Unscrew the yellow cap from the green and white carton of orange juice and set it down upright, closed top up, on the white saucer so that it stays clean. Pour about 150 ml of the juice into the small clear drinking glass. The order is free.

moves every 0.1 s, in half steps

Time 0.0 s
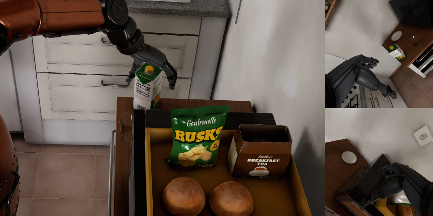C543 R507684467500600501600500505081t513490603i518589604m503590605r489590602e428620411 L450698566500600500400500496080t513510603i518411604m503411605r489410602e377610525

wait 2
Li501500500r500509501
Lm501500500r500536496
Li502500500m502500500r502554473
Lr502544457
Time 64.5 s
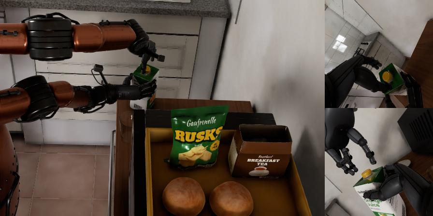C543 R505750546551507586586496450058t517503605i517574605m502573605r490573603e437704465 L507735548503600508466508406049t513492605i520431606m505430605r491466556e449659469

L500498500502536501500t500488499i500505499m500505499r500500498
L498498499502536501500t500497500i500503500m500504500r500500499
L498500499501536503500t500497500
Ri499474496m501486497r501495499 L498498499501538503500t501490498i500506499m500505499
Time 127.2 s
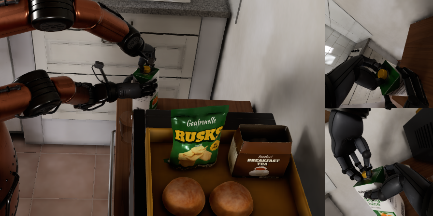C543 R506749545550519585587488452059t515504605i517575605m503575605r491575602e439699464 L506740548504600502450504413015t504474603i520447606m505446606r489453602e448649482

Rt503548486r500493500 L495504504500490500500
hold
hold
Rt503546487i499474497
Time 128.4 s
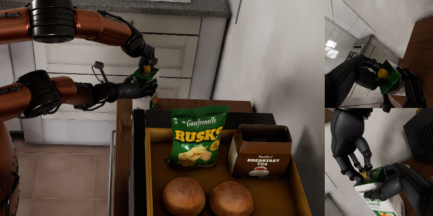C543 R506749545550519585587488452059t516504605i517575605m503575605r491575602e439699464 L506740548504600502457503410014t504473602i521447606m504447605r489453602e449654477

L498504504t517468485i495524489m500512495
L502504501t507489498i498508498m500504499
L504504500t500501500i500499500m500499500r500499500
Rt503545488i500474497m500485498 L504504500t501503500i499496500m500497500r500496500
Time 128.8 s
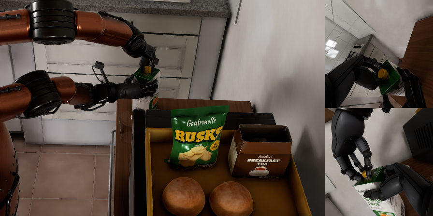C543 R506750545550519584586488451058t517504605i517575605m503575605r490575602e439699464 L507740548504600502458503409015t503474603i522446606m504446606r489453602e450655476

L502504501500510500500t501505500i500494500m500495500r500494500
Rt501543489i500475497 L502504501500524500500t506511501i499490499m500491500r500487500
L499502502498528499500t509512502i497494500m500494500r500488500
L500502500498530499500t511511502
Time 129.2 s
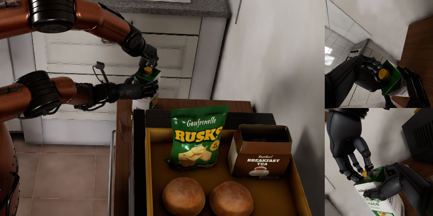C543 R506750544551519584586488450058t518504605i517576605m502575605r490575602e439699464 L507740548503600501446503416030t507481603i521437605m504438606r489441602e448648484

L500502500498532499500t511508502i497501500m499500500
L500502500498532499500t508505501
L500502500498530499500t505503501
L500500500498530499500t503502501
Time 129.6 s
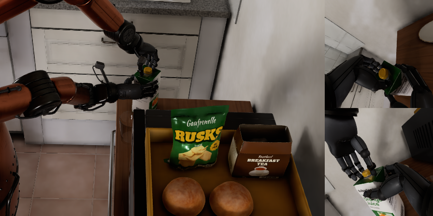C543 R506750544551519584586488450058t518504605i517576605m502575605r490575602e439699464 L507740548503600499428502430036t516487604i518438605m503438606r489438602e443639502

Rt499543489i500474497r501494500 L500502500496532498500t501501501
L500502500499530497500t499500500
L499502502499518497500t498499500
Lt496498500
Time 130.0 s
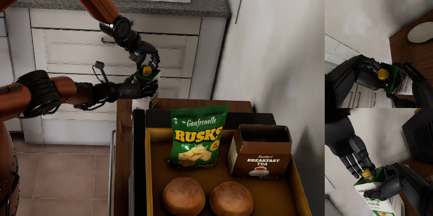C543 R506750545551519584586488450059t517504605i517576605m503575605r491575602e439699464 L507740548504600497416502445036t518487605i518438605m503438606r489438602e438637516

Lt496498500
Lt495497500
Lt495497499
L500500504499500502500t494496499
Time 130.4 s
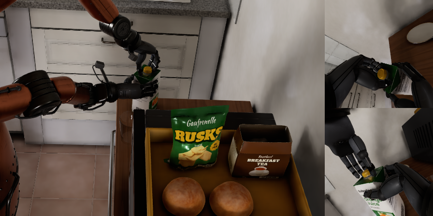C543 R506750545551519584586489450059t517504605i517576605m503575605r491575602e438700464 L507740547504600497416502446035t516486605i518438605m503438606r489438602e438637517

L500500504498500504500t494496499
L502498501t498498500
Lt501500500
hold
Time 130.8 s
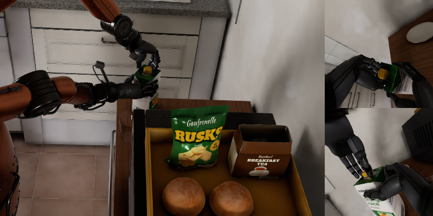C543 R506750545551519584586489450059t517504605i517576605m503575605r491575602e439699464 L507740548503600496416500446032t511483604i518438605m503438606r489438602e438637517

hold
Lt501495500i500505500m500506500r500505500
hold
Li500505500m500506500r500505500
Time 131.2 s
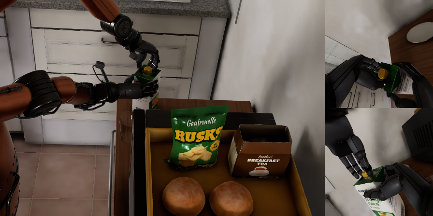C543 R506750545551519584586489450059t517504605i517576605m503575605r491575602e439699464 L507740548503600496416500446025t513480604i518441606m503442606r489441602e438637517

L502502501t500496500i499500500m500506500r500505500
Lm500504500r500505500
Lt501492499i500506499m500502499r500506500
Rt498543489 Lt502477492i500515496m501506497
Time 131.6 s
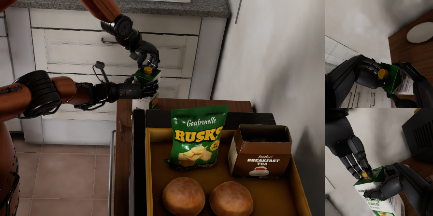C543 R506750545551519584586489450059t517504605i517576605m503575605r491575602e439699464 L507740548503600496416500446022t513478605i517442605m503445606r489447602e438637516

Lt503474490i500516495m501508496
Lt503473488i499516494
L500500500t504473488i499518494m500509496
hold
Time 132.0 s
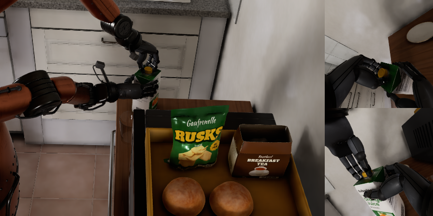C543 R507750545551519584586489450059t517504605i517576605m502575605r491575602e439699464 L507741548503600496416500446018t513475604i518443605m503446605r489449602e438637516

hold
hold
hold
L501500498
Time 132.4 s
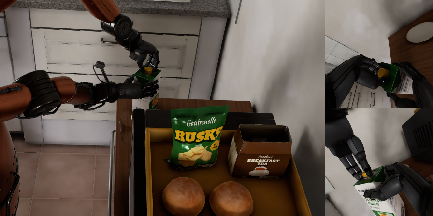C543 R507750545551519584586489450059t517504605i517576605m502575605r491575602e439699464 L507741548503600496416500446018t513475604i518443605m503446605r489449602e438637517

hold
Lt504472487i498520492m501509496
Lt505469484i498522491m501511495
Lt506465481i499525490m501512495
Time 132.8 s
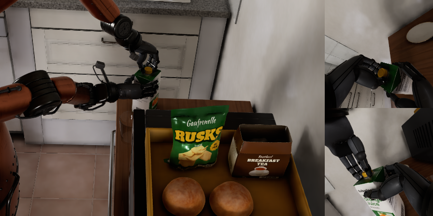C543 R507750545551519584586489450059t517504605i517576605m502575605r491575602e439699464 L507741547503600496416500446018t512475604i516443605m503446605r489449602e438637516

Lt504472488i500519494m501509497
Lt501490497i501507498m500503499
Lt500501500i501499500m500499500r500499500
Lt500503500i501497500m500497500r500496500
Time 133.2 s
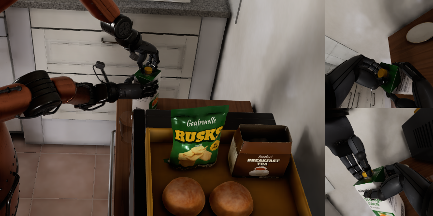C543 R507750545551519584586489450059t517504605i517576605m502575605r491575602e439699464 L507741547503600496416500446020t512476604i517442605m502445605r489449602e438637516

Lt501505500i500495500m500495500r500494500
L502500501t501506500i500495500m501494500r500490500
Rt497543489m501485498 Li500498500
Lt500502501i501501500m501498500
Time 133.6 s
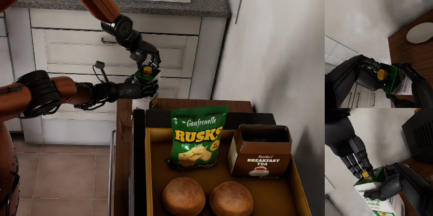C543 R506750545551519584586489450059t517504605i517576605m503575605r491575602e439699464 L507741547503600496416500446032t512482604i517437605m503438605r489440602e438637516

hold
Lm500501500
Li500501500
hold
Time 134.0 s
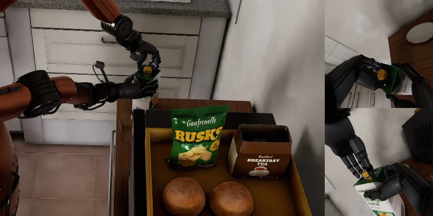C543 R506750545551519584586489450059t516504605i517576605m503575605r491575602e439699464 L507741547503600496416500446031t512483605i518438605m503439605r489438602e438637516

hold
Lt500494500i500505500m500505500r500505500
L497500501
Lt500494500i500505500m500506500r500505500
Lt500494500i500501500m500503500r500505500
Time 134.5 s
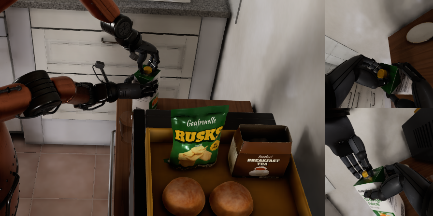C543 R506750545551519584586489450059t516504605i517576605m503575605r491575602e439699464 L507740547503600496416500446023t513479605i518442606m503443606r489443602e438637516

Lt501491498i500505499m500503499r500506500
Lt503475490i499515495m500507496
Lt505462480i499523491m501512494
Lt505461477i499525489m501514494
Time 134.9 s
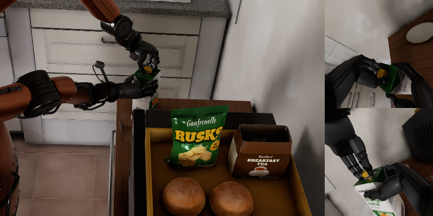C543 R506749545551519584586489450059t516504605i517576605m503575605r491575602e439699464 L507740547503600496416500446018t513474604i518443605m503443605r489449602e438637516

Lt503468484i499522492m501514495r500501500
Lt502470485
Lt503467482i499524491m501516494
Li499523491m501515494
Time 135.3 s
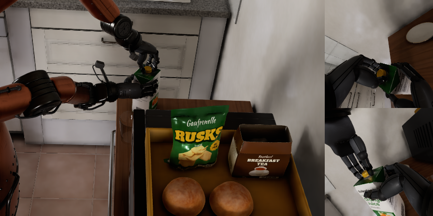C543 R506749545551519584586489450059t516504605i517576605m503575605r491575602e438699464 L507740547503600496416500446018t513474604i516444605m503443605r489450602e438637516

Lt502471486i500520492m501513495
Lt503467483i503523491m501514495
Lt502472488i502519493m500511496
Lt502470486i499519493m500512495
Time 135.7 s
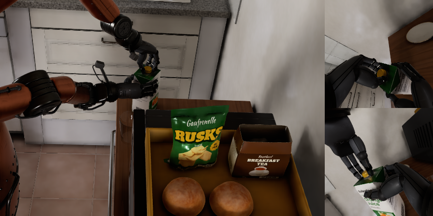C543 R506749545551519584586489450059t516504605i517576605m503575605r491575602e438699464 L507740547503600496416500446017t514475604i521445605m504443606r489450602e438637516

Lt502467483i496519492m500514494
Lt503463480i498522491m501515494
Lt504462478i498524490
Lt501479492i499512496m501508497
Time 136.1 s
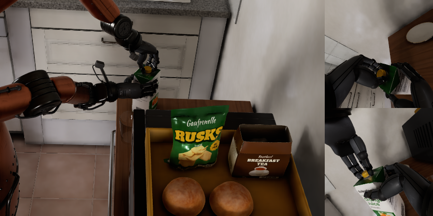C543 R506749545551519584586489450059t516504605i517576605m503575605r491575602e438699464 L507740547503600496416500446017t513474604i519445605m503443605r489450602e438637516

Lt500501500i499500500m500501500
L499500502t500503500i499497500m500498500r500498500
Lt500504500i500496500m500496500r500495500
Lt500508500i500493500m500493500r500490500
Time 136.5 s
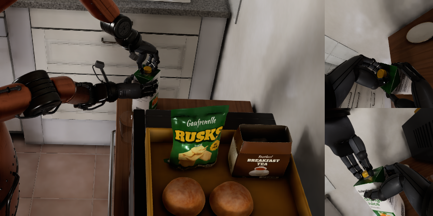C543 R506749545551519584586489450059t516504605i517576605m503575605r491575602e439699464 L507740547503600496416500446024t514478604i519442605m503441606r489448602e438637516

L501500503t499508500i499493500r500490500
Lt499505500i499497500m500499500
L500500500t500501500i499501500
Lt500499500
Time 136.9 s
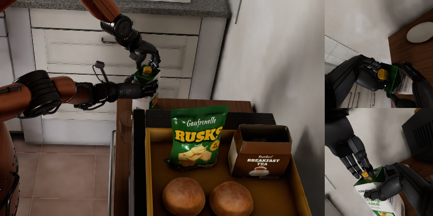C543 R506750545551519584586489450059t516504605i517576605m503575605r491575602e439699464 L507741548503600496416500446035t513485604i518437605m503437606r489438602e438637516

Lm501501500
hold
Rt499543489i500474497
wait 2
Lt500496500i500505500m500506500r500505500
hold
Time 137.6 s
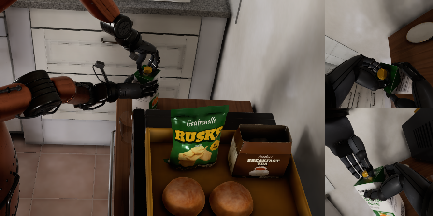C543 R506750545551519584586489450059t516504605i517576605m503575605r491575602e439699464 L507740547503600496416500446029t513482604i518440605m504441606r489440602e438637516

Lt500496500i500505500m500506500r500505500
Lt500496500i500501500r500505500
Lt500496500m500500499r500505500
Lr500505500
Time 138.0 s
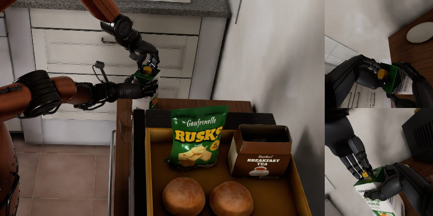C543 R506750545551519584586489450059t516504605i517576605m503575605r491575602e439699464 L507740548503600496416500446023t513478604i518441606m504443606r489446602e438637516

Lt501486496i500510497m500507497r500504500
Lt503472488i499520493m500512496
Lt505462479i499526489m500516494
Lt504465482i499524491m501514495
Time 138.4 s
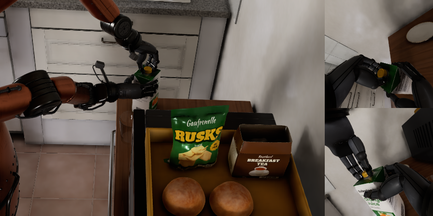C543 R506750545551519584586489450059t516504605i517576605m503575605r491575602e439699464 L507741547503600496416500446018t514475604i517443605m502445605r489449602e438637516

Lt503473488i500520493m501511496
Lt501474488
Lt501473488m501512495
Lt502469485i497521492m501513495
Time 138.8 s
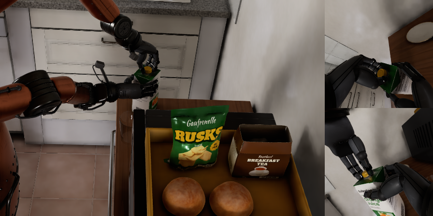C543 R506750545551519584586489450059t516504605i517576605m503575605r491575602e439699464 L507741547503600496416500446018t514475604i519444605m503444605r489449602e438637516

Lt501475489i498518494m501511496
hold
hold
hold
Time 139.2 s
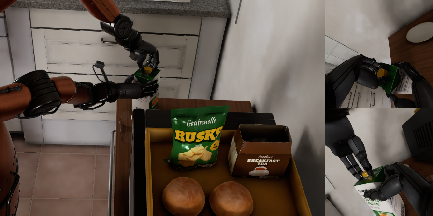C543 R506750545551519584586489450059t516504605i517576605m503575605r491575602e439699464 L507741547503600496416500446018t514475604i520444605m503444605r489449602e438637516

L500500500500496500500
L499500502500492500500
L499502502500490500500
L499502502500490500500
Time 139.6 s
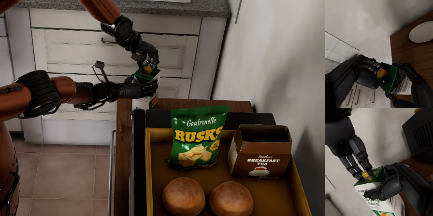C543 R506750545551519584586489450059t516504605i517576605m503575605r491575602e438699464 L507741548503600496419500441018t514475604i520444605m503444605r489449602e439637513

L499500502502494501500
Lt501474489
hold
Li497518493
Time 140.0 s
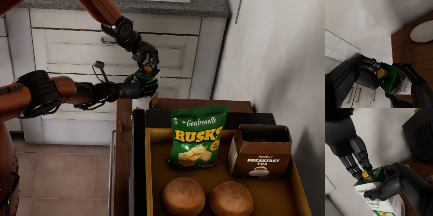C543 R506750545551519584586489450059t516504605i517576605m503575605r491575602e438699464 L507740548503600497420501439018t513475604i520444605m503444606r489449602e440637511

Lt503469485i497521492m501513495
L499502502500496500500t504466482i497523490m501515494
L499502502500492500500t505464480i497525489m501515493
L499502502500488500500
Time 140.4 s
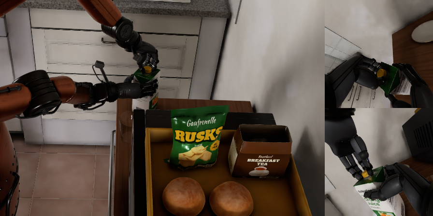C543 R506749545551519584586489451059t516504605i517576605m503575605r491575602e438699464 L507740548503600497423501436017t513475603i521445605m503444605r489449602e441638509

L498502504500490500500
L500502504500494500500
Rt500544489r499494499
hold
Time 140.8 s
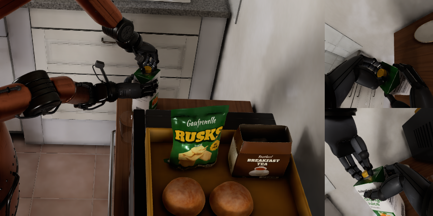C543 R506749545551519584586489450059t516504605i517576605m503575605r491575602e438699464 L507740548503600497425501434017t513475603i522446605m503444605r489449602e442638506

L499502502
hold
Rr500493500 L499502502500496500500
L498502504500490500500t506465480i494524488m501516493
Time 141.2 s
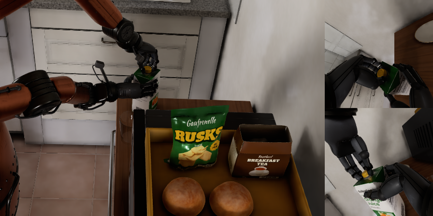C543 R506749545551519584586489450059t516504605i517576605m503575605r490575602e438699464 L507740548504600497427501432017t512475603i522446605m503444605r489449602e442638505

L498504504502488501500
L498504504502490501500
Rt500546487i500473496m500484497
Rt501547486i499472496
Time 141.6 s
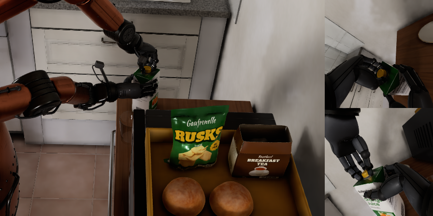C543 R506749545551519584586489451059t516504605i518575605m503575605r491575602e438699464 L507740548504600498430501428017t511475603i521446605m503444605r489449602e444640500

Lt509464480
hold
L498504504500498500500
L498504504500494500500
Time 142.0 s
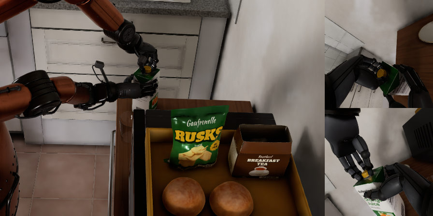C543 R506749545550519584586488451058t516504605i517575605m503575605r491575602e438699464 L507740548504600498431501428017t511475603i521446605m503444605r489449602e444640500

L497504505500490500500
L498504504502488501500
L497506505502490501500
L497506505500494500500t511464480i496525488
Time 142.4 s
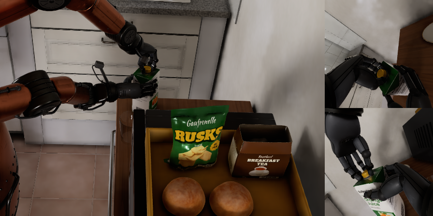C543 R506749545550519584586488451058t516504605i517575605m503575605r491575602e438699464 L507740548504600499436502423017t510475603i521446605m503444605r489449602e445642495

L497504505500496500500
hold
Lt511463479i499524489
Li500523490
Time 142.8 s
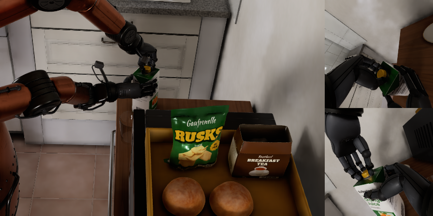C543 R506749545550519584587488451058t516504605i517575605m503575605r491575602e438699464 L507740548504600499436502423018t511476603i519445605m503445605r489449602e445642494

L495506504500494500500
L495506506502490501500t511463479i497525488m501515493
L495506504502488501500
L497506505502490501500
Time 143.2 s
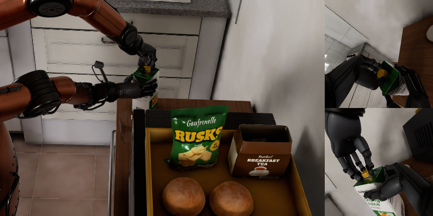C543 R506749545550519584587488451058t516504605i517575605m503575605r491575602e438699464 L507740548504600500440502420018t511475603i519445605m503445605r489449602e446644491

L497506505500492500500
hold
hold
L495506506501494503500
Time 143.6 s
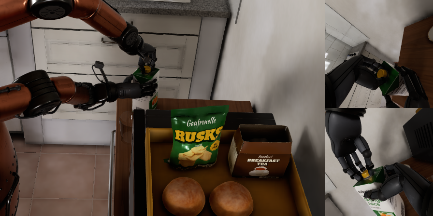C543 R506749545550519585587488452059t516504605i517575605m503575605r491575602e439699464 L507740548504600500442502419018t511475603i519445605m503444605r489449602e447645489

L495506506501490503500
L495506506500488500500
L495506506500488500500t513463479i498524489
Rt502548485r500493500
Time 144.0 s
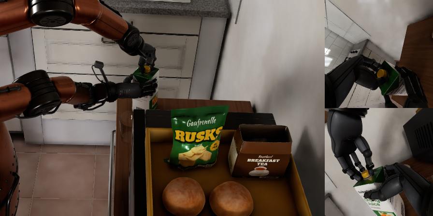C543 R506749546550519585587488452059t515503605i517575605m503575605r491575602e439699464 L506740548504600500447502415018t510475603i518445605m504444605r489449602e448647485

hold
hold
L495508506499492502500t515462478
L492508507499488502500
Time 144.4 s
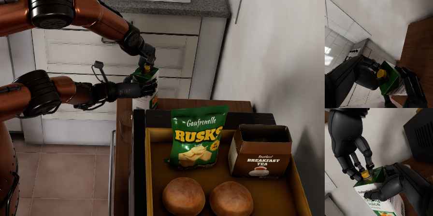C543 R505749546549519585587488452059t515503604i517574605m503575605r491575602e439699464 L506740548504600500449502414018t510476603i518445605m504444605r489449602e448648484

Rt503548486i499474496 L492508507501488503500
L492508507501488503500
hold
Rt504548487i499475497m499485498
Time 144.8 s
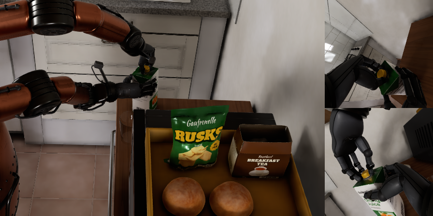C543 R505749546549519585587488452059t515503604i518574605m503574605r491575602e439699464 L506740548503600500452502412018t510476603i518445605m504444605r489449602e449651481

hold
hold
L493508505499490502500
L493508505499486502500
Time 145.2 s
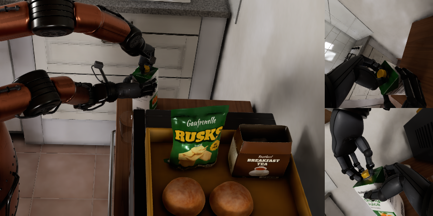C543 R505749546549519585587488452059t515503604i518574605m503574605r491574602e439699464 L506740548503600500454502411018t509476603i518445605m504444605r489449602e449651480

L492508507501486503500t517462477
L492508507501488503500
L492508507499490502500
Rt505549486
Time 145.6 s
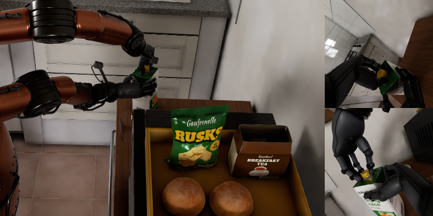C543 R505749546549519585587488453059t515503604i518574605m503574605r491574602e439699464 L506740548503600500458502409018t509476603i518445605m504444605r489449602e450654477

hold
hold
L492508507501490503500
L490508506501486503500
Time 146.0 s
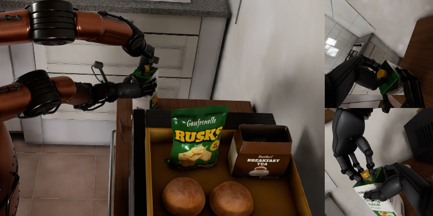C543 R505749546549519585587488453059t516503604i518574605m503574605r491574602e439699464 L506740548503600501460502408018t509476603i518445605m504444605r489449602e450655476

L490508506499486502500
L490508506499486502500
hold
hold
